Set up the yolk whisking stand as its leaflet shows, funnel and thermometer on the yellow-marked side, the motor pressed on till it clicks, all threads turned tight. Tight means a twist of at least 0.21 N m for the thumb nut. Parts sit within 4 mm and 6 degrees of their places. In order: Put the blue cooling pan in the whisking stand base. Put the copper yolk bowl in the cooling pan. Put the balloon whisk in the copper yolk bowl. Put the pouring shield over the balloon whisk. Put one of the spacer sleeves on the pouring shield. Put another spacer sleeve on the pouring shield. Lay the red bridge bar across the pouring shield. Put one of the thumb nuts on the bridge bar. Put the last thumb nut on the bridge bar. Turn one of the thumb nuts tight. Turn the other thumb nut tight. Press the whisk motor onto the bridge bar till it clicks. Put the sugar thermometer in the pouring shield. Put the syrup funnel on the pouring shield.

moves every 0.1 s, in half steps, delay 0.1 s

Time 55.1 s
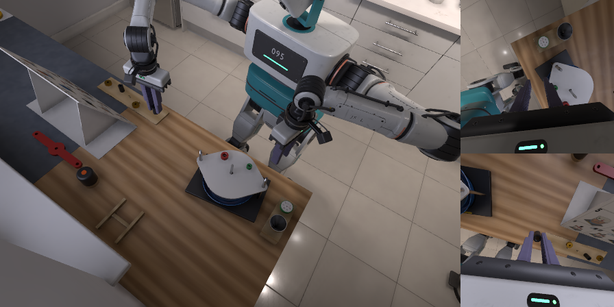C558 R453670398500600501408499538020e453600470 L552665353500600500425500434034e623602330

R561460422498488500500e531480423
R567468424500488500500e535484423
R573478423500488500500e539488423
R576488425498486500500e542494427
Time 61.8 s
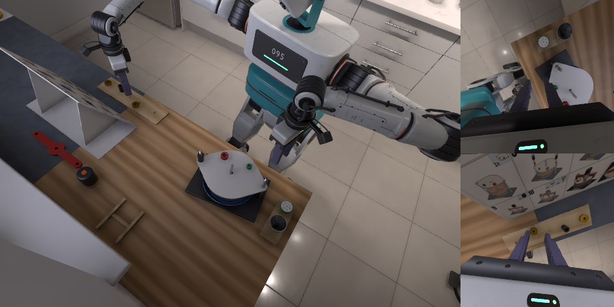C558 R414688441500600500458500591040e450613506 L552665353500600500425500434034e623602330

R450514570502522502500
R460512555502518500500
R473508537500514500500
R485504523500508502500
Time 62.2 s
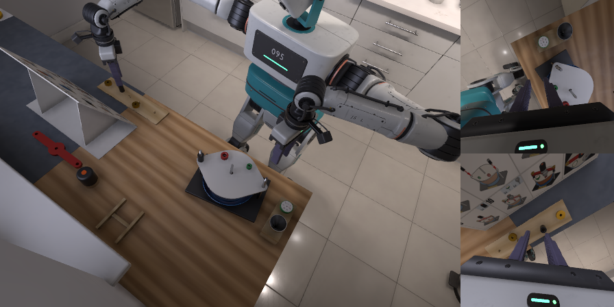C558 R403691456500600500475500597040e451618513 L552665353500600500425500434034e623602331

R492500510
hold
R498500500
hold
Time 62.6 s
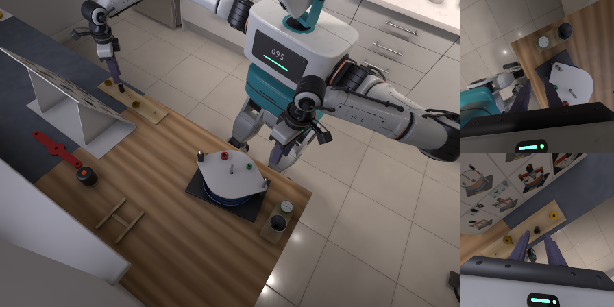C558 R401692459499600500478500598040e452619515 L552665353500600500425500434034e623602331

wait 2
R502522500500502498500
R502544500
R502554500
R500550500
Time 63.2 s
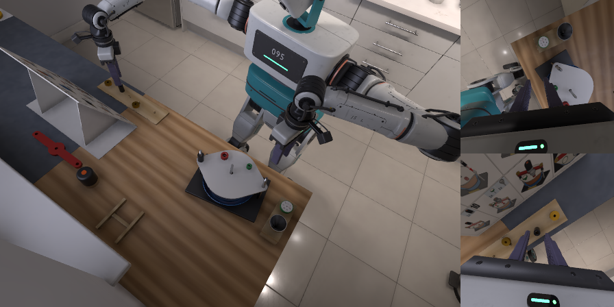C558 R401696459500600500479500598040e451620514 L552665353500600500425500434034e623602331

R500538500
R500526500
hold
R500504500
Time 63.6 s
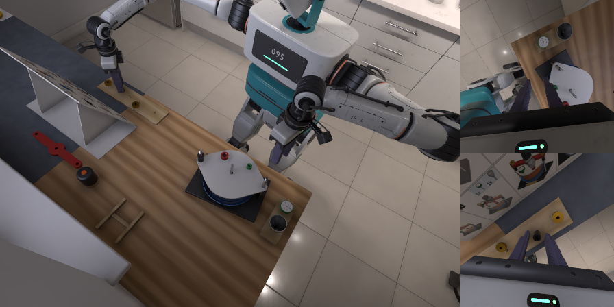C558 R401705459500600500479500598040e451623513 L552665353500600500425500434034e623602331

hold
hold
R500500500502500500460
hold
hold
